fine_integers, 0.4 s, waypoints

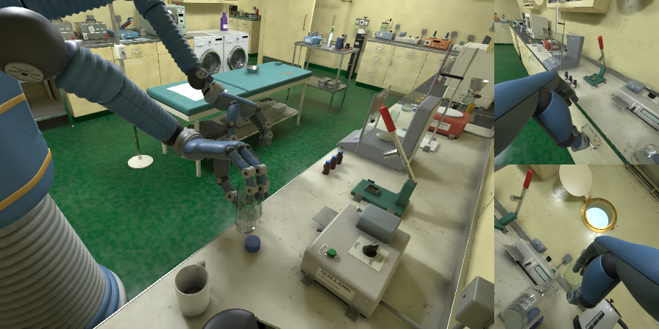R 867 -154 1064, 45 -61 -65, 67 -25 70, 56, tips 27 33 198, 37 113 200, 7 116 200, -22 107 194. L 898 183 1044, 25 -59 -77, -92 -39 0, 104, tips 26 -9 198, 37 -139 200, 7 -140 200, -22 -141 194. Camera 801 -706 1541, 8 83 -56, 100 -5 6
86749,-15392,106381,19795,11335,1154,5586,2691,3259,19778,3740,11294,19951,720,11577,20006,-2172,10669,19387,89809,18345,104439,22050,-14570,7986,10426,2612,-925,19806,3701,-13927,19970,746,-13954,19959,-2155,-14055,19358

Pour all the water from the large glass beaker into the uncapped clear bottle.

86955,-17444,106803,22750,11228,3444,4150,2836,5973,19178,3674,9628,19564,773,10412,19702,-2176,10664,19391,89807,18272,104459,22032,-14555,8037,10424,2663,-916,19805,3698,-13947,19969,749,-13974,19962,-2152,-14059,19353
